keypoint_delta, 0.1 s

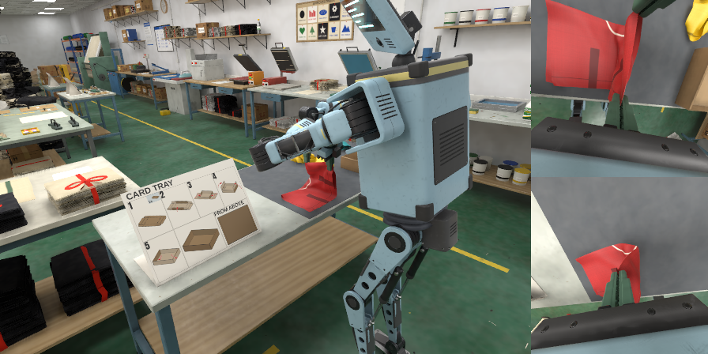R 166 523 1396, -5 99 -12, 77 12 63, 2. L 254 520 1286, 10 95 30, 74 -27 61, 2. Base. Camera 1474, -2 40 92, 100 5 0

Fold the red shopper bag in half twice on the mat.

R482522466476499514482501520 L469527458503488522511490528 B500500500
